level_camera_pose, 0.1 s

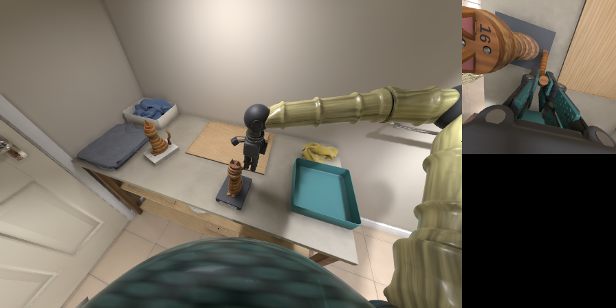R 84 507 420, 0 100 0, 39 0 92, 11. Base. Head 4 46. Camera 657, 0 73 69, 100 0 0
R521627355500600500539500592011 B500500500 E500500

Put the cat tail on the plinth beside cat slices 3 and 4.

R521627355501600500539500592000
